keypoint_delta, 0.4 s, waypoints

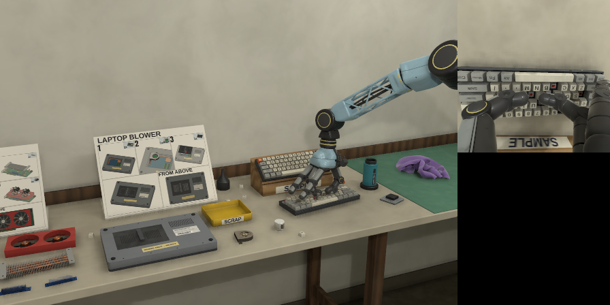R 336 707 1650, -7 99 -13, -89 -13 -45, 17, tips 0 -21 157, 30 119 162, 0 19 160, -30 124 158. Base. Camera 744, -1 31 95, 100 2 0

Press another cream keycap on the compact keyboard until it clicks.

R500508500504501502496500498t500499501i500504496m500500500r500501499 B500500500
